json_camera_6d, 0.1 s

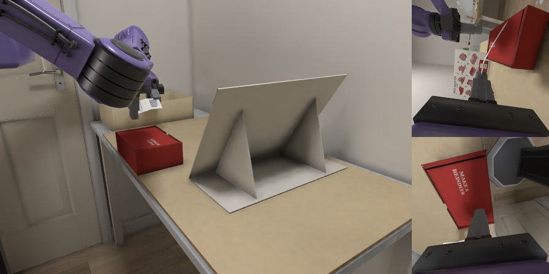R -220 -69 828, -10 88 46, -86 15 -48, 0. L -183 -144 1009, 34 48 -81, -4 86 50, 0. Base. Camera 1112, -2 -95 -31
{"right": {"position": [-0.220, -0.069, 0.828], "rotation": [0.493, 0.441, -0.750, -0.865, 0.153, -0.478], "gripper": 0.000}, "left": {"position": [-0.183, -0.144, 1.009], "rotation": [-0.939, 0.141, -0.315, -0.038, 0.865, 0.501], "gripper": 0.000}, "base": [0.000, 0.000, 0.000]}

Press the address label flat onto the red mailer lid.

{"right": {"position": [-0.238, -0.056, 0.857], "rotation": [0.516, 0.271, -0.813, -0.856, 0.183, -0.483], "gripper": 0.000}, "left": {"position": [-0.180, -0.093, 0.954], "rotation": [-0.891, 0.230, -0.391, 0.044, 0.902, 0.430], "gripper": 0.002}, "base": [0.000, 0.000, 0.000]}
